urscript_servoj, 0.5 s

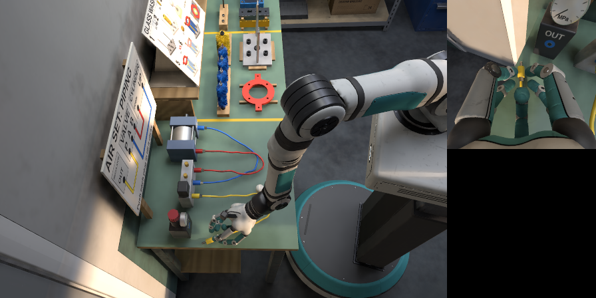R joints -37 70 109 0 -49 144, 528 348 45, 62 46 -64, -6 -78 -62, 28, tips 0 -24 147, 23 -7 147, 12 17 147, 13 -17 93, -19 -7 147. Torso joints 859. Base. Camera 355 636 1150, 20 -47 -86, -96 -29 -6
servoj([-0.6380, 1.2173, 1.9102, 0.0000, -0.8602, 2.5083])
rq_move(211)
set_thumb([0.000, -0.024, 0.147])
set_index([0.023, -0.007, 0.147])
set_middle([0.012, 0.017, 0.147])
set_ring([0.013, -0.017, 0.093])
set_little([-0.019, -0.007, 0.147])
set_torso([0.859])
set_base([0.000, 0.000, 0.0000])

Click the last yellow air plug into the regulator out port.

servoj([-0.6355, 1.2970, 1.8067, -0.0024, -0.8364, 2.5084])
rq_move(210)
set_index([0.023, -0.008, 0.147])
set_middle([0.012, 0.017, 0.148])
set_ring([0.013, -0.017, 0.094])
set_little([-0.019, -0.006, 0.148])
set_base([0.000, 0.000, -0.0001])
